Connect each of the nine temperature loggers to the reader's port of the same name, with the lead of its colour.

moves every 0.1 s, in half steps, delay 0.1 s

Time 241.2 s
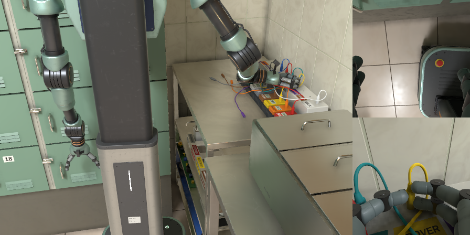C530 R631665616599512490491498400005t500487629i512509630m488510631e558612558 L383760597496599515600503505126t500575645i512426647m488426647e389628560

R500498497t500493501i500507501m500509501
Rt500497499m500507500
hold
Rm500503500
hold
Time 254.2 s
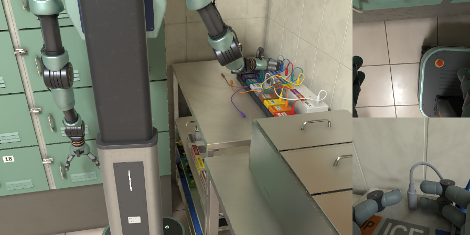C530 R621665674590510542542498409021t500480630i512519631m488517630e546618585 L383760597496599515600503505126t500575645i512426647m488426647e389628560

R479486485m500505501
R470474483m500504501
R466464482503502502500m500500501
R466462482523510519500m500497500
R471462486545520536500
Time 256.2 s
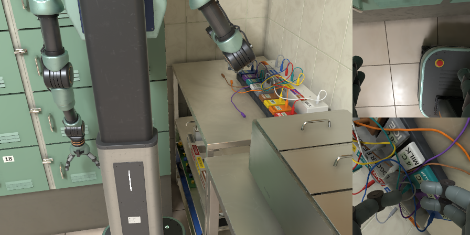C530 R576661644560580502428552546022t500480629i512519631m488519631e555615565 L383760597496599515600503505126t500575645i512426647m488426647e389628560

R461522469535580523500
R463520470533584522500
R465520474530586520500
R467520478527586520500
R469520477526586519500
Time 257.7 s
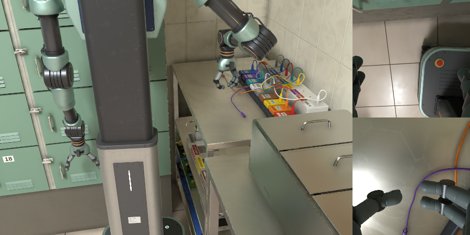C530 R553677628501600493588502547022t500480629i512519631m488519631e569602557 L383760597496599515600503505126t500575645i512426647m488426647e389628560

B500500499
B497501490
B493504473
B488507456
B485508445
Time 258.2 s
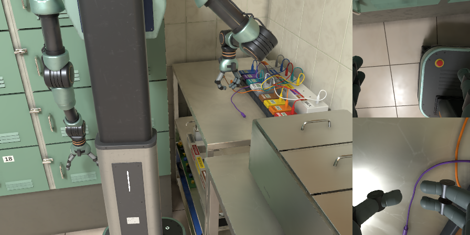C530 R556678624501600493590502543022t500480629i512519631m488519631e569602551 L385760599496599515600503501126t500575645i512426647m488426647e389628561

B484508440
B485508443
B488507453
B492505468
B497502487
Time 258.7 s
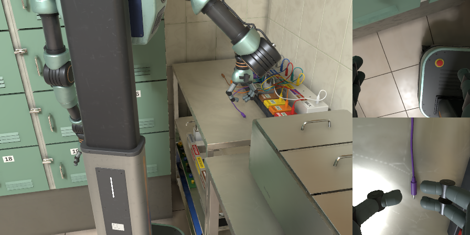C530 R565677591500600493597502524022t500480629i512519631m488519631e563601519 L393760603500599516598504481126t500575645i512426647m488426647e389628566

hold
hold
hold
hold
hold
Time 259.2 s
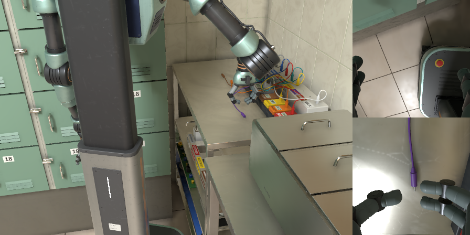C530 R566677589499600493598502522022t500480629i512519631m488519631e562602516 L394760604500599515598503478126t500575645i512426647m488426647e389628567

hold
hold
hold
R504502488500510497500
R508504479501518496500
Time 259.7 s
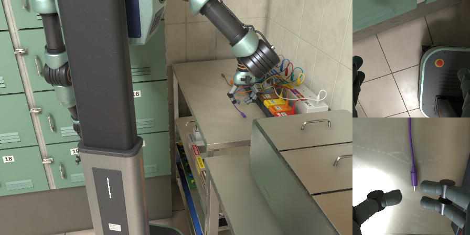C530 R566677589500600493598502522022t500480629i512519631m488519631e562602516 L393760604500599515598503478126t500575645i512426647m488426647e389628566

R506502485501512498500
R502498494500504500500
hold
hold
hold
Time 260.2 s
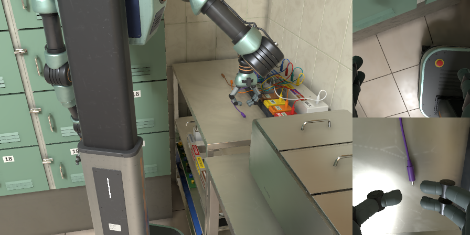C530 R567678586500600493599500513022t500480629i512519631m488519631e564599514 L393760604500599515598503478126t500575645i512426647m488426647e389628566

hold
R496532512501488498500
R493564527501480498500
R492560521501484498500
R494538508
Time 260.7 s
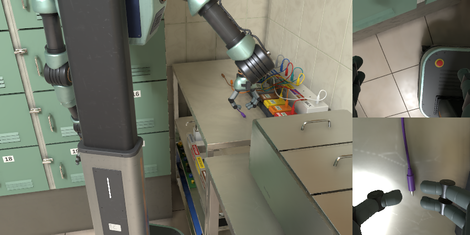C530 R567685589501600493598500521022t500480629i512519631m488519631e556607517 L393760604500599515598504478126t500575645i512426647m488426647e389628566

R498522499
R500512497500500500500
R500504497
hold
hold
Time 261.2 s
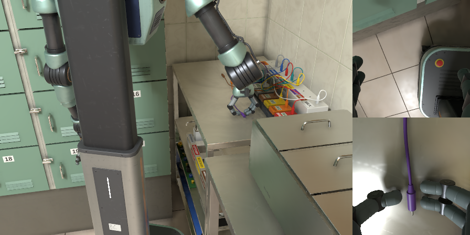C530 R566691590502600493597500524022t500480629i512519631m488519631e551612519 L393760604500599515598503478126t500575645i512426647m488426647e389628566

Rt500504500i500495500m500495500
R498500499
R498500499t500504500i500495500m500495500
Rt500503500i500495500m500495500
Rt500503500i500495500m500495500
Rt500503500i500495500m500495500
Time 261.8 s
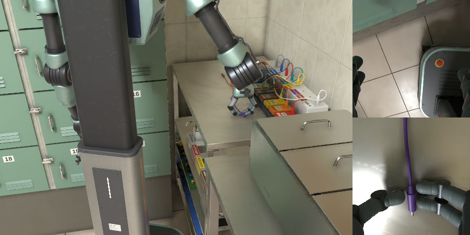C530 R566692590502600493597500524012t500484629i512514631m488513631e551612519 L393760604500599515598503478126t500575645i512426647m488426647e389628566

Rt500504500i500495500m500495500
Rt500499500i500495500m500500499
Rt500500499i500499500m500499499
Rt500503498i500498498m500496498
Rt500508496i500496497m500493497
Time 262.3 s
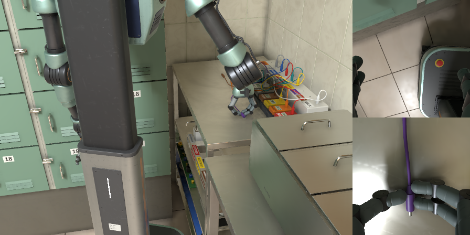C530 R566692590502600493597500524007t500485630i512508631m488510631e551612519 L393760604500599515598503478126t500575645i512426647m488426647e389628566

Rt500509495i500494496m500492496
Rt500509495i500493496m500492496
hold
hold
Rt500509495
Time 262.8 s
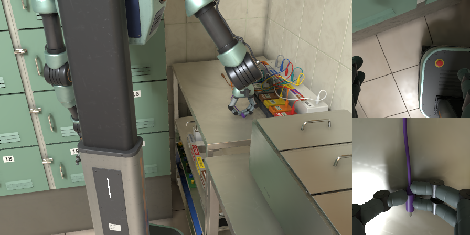C530 R566692590502600493597500524004t500487629i512507630m488509631e551612519 L393760604500599515598503478126t500575645i512426647m488426647e389628566

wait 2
R498492499
R498484499
R499476502
R502472504503502500500
R505476504516508505500
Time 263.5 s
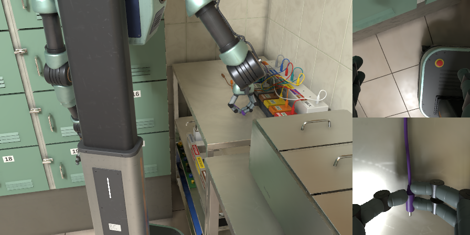C530 R566688591502600494597499524004t500487629i512507630m488509631e552611518 L393760604500599515598503478126t500575645i512426647m488426647e389628566

R506482502530516510500
R501484498538522516500
R498482499543526519500
R496480502543528519500
R494478505545528520500
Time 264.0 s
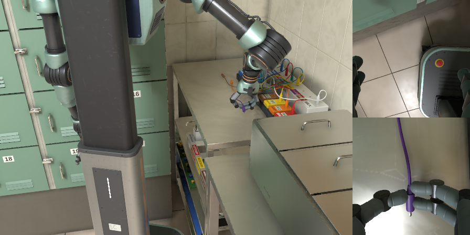C530 R567683592492596525600507506004t500487629i512507630m488509631e567592509 L393760604500599515598503478126t500575645i512426647m488426647e389628566

R493474510545528520500
R495466514549528521500
R497458518553528519500
R501450518557528517500
R505438516559530514500
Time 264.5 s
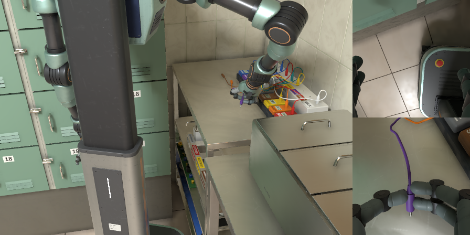C530 R566675596488574566595527487004t500487629i512507630m488509631e576572506 L393760604500599515598503478126t500575645i512426647m488426647e389628566

R512426511560532512500
R528422506558534508500
R544418500557538507500
R570424497552546504500
R592436496543554499500
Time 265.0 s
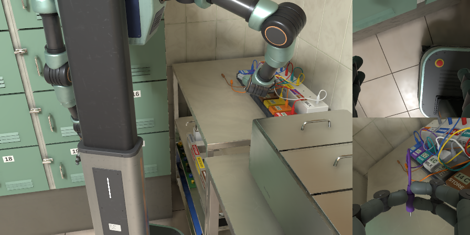C530 R575654599509530595586546477004t500487629i512507630m488509631e573571500 L393760604500599515598503478126t500575645i512426647m488426647e389628566

R610454499528558496500
R619470503515560493500
R622484506503560490500
R626492511493560485500
R620500512483560480500
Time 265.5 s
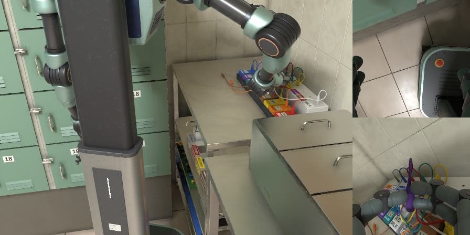C530 R608645599559511580568547443004t500487629i512507630m488509631e569578499 L393760604500599515598503478126t500575645i512426647m488426647e389628566

R612506513475560477500
R589516514465560479500
R562526514460558483500
R535532513460548490500
R515532513462540494500
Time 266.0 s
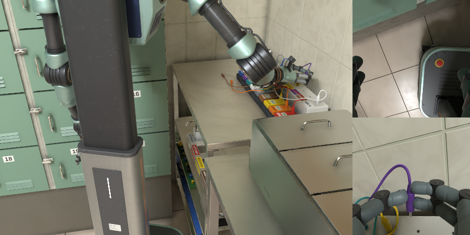C530 R634651601595513530528511405004t500487629i512507630m488509631e556607516 L393760604500599515598503478126t500575645i512426647m488426647e389628566

R503530510474526498500
R498530503
R497520498
hold
R498498499
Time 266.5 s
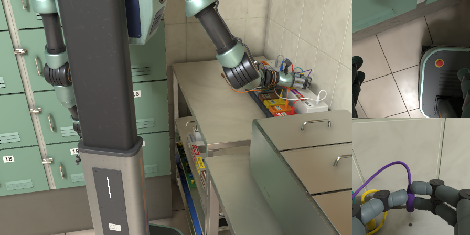C530 R635658602597515517517500401004t500487629i512507630m488509631e550615525 L393760604500599515598503478126t500575645i512426647m488426647e389628566

hold
hold
hold
R491504498498500496500
R484512498496500492500
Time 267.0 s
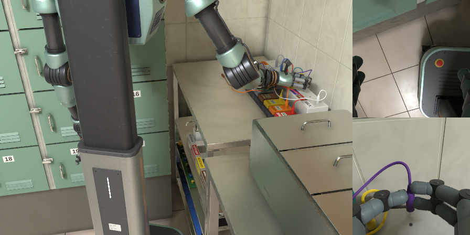C530 R635658602597515517517500402004t500487629i512507630m488509631e550615526 L393760604500599515598503478126t500575645i512426647m488426647e389628566

R487514500498500493500
R499510502
R502508501
R500508497
R497510498
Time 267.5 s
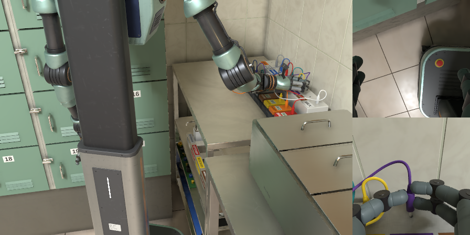C530 R634661602598512517517497402004t500487629i512507630m488509631e547617529 L393760604500599515598503478126t500575645i512426647m488426647e389628566

R497512498
R497510498
hold
hold
R495516496t500511494i500492496m500490495
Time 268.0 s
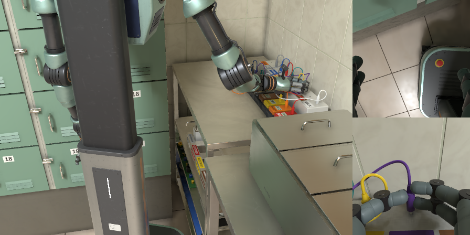C530 R634662602598512517517497402004t500487629i512507630m488509631e546618530 L393760604500599515598503478126t500575645i512426647m488426647e389628567

R494526495t500515490i500488493m500486492
R492528497t500516489m500485491
R491534496i500487492
Rt500516489
hold
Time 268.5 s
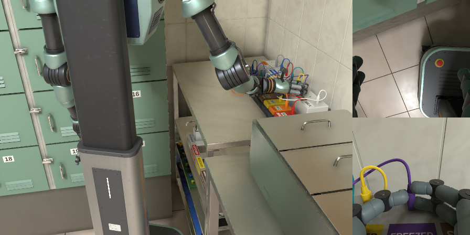C530 R633665602598511517517497402003t500488629i512507630m488510632e545619532 L393760604500599516598503478126t500575645i512426647m488426647e389628567

R498512496
R501498496
R501494496
R500492497
hold
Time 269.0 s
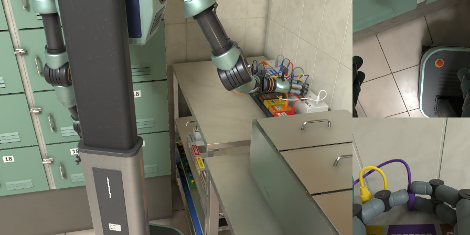C530 R633665602598514517517497402003t500488630i512507630m488510632e546618530 L393760604500599515598503478126t500575645i512426647m488426647e389628566

hold
R500496497t500514490i500489493m500486491
R497498498t500506495i500498497m500495495
Rt500496500i500508500m500505499
R500496497t500492501i500511500m500509499
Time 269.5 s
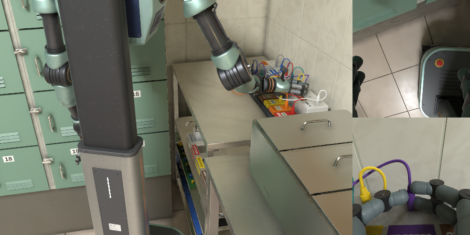C530 R633665602598513517517497402004t500488629i512508630m488510631e546618530 L393760604500599515598503478126t500575645i512426647m488426647e389628566

Rt500491501i500512501m500510500
R498500496i500507501m500507500
Rt500498499m500503500
Ri500500501
R495500496t500501500i500499500m500499500
R486496495
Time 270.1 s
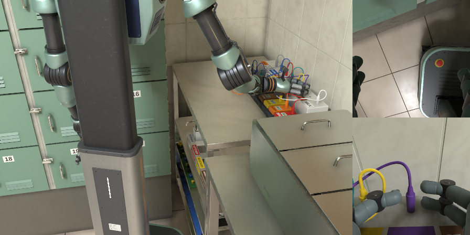C530 R634664602598512517517497402022t500480629i512519631m488519630e546618530 L393760604500599515598503478126t500575645i512426647m488426647e389628566

R473488493
R463478490
R461466489500496500500
R471466489502478504500
R480470487504458508500
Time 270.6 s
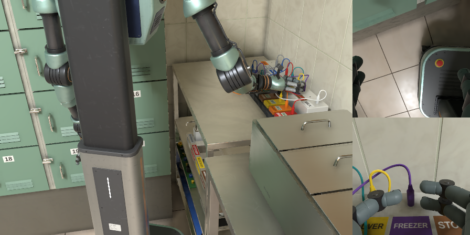C530 R627660601598513518518497402021t500480630i512518631m488518630e545617524 L393760604500599515598503478126t500575645i512426647m488426647e389628566

R480472487500446513500
R472474494494440515500
R463478513481432509500
R462484531468428496500
R468498551455426487500
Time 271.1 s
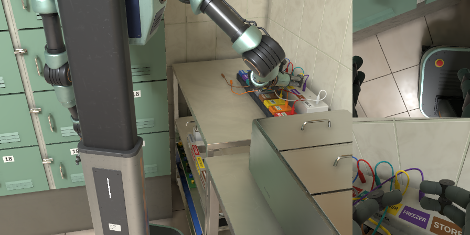C530 R619653601575524561564497423021t500480630i512518631m488518630e564591503 L393760604500599516598503478126t500575645i512426647m488426647e389628566

R474510563445426480500
R482514554451438479500
R488510540460448480500
R488508533464452481500
R483502537462442477500
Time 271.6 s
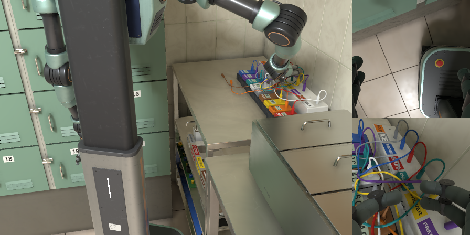C530 R612656615536547580591462482021t500480630i512518631m488518630e578574511 L393760604500599515598503478126t500575645i512426647m488426647e389628566

R478492541460428470500
R478486533463422465500
R479484522473432470500
R477480518479438475500
R476478512481430469500
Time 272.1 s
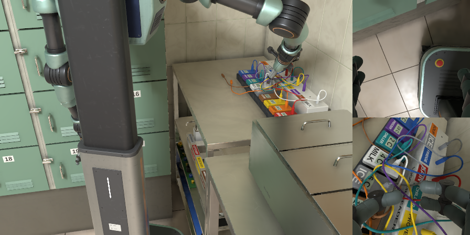C530 R607656624502568573567445550021t500480630i512518631m488518630e582571519 L393760604500599515598503478126t500575645i512426647m488426647e389628566

R475474507481418461500
R476476502481412459500
R480482497483408455500
R481492496484408454500
R481498499484408451500
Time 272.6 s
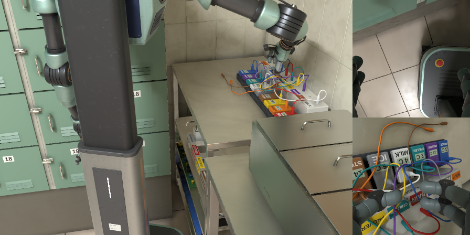C530 R601651625481583553492445583021t500480630i512518631m488518630e581577525 L393760604500599515598503478126t500575645i512426647m488426647e389628566

R482504504482410450500
R483510510482412450500
R481512516478412449500
R482510521474414448500
R483506520473422453500
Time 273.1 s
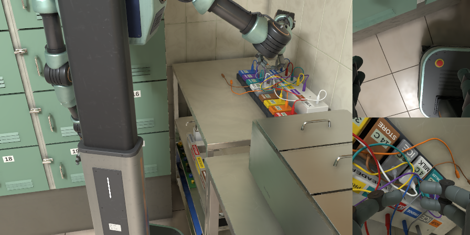C530 R597653627491597523413481546021t500480630i512518631m488518630e573595539 L393760604500599515598504478126t500575645i512426647m488426647e389628566

R483504513470434460500
R486502505476456472500
R493498500490482487500
hold
R501498496500500500500
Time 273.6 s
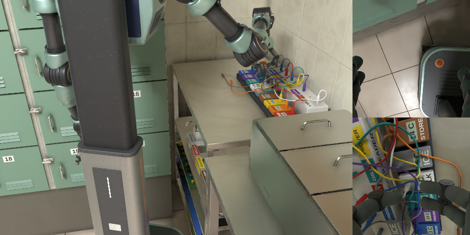C530 R594654630514599504401514498021t500480630i512518631m488518630e562606553 L393760604500599515598503478126t500575645i512426647m488426647e389628566

hold
hold
hold
B500500501
B502498510
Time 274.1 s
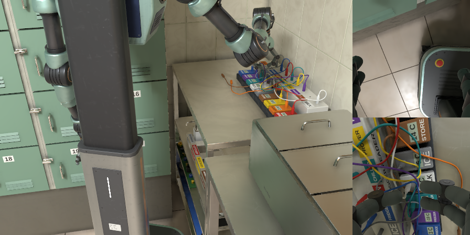C530 R595654630514599504401514498021t500480630i512518631m488518630e562606553 L393760604500599515598503478126t500575645i512426647m488426647e389628566

B505494525
B509491541
B512488554
R500502503 B513487562
B514486567
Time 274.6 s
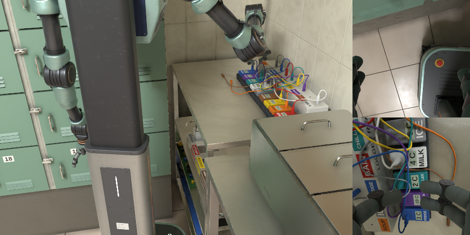C530 R587654648513599505402514486021t500480630i512518631m488518630e563606568 L390760600498599515599503490126t500575645i512426647m488426647e390628562

B514486567
B513487563
B511489555
B509492541
B506495526
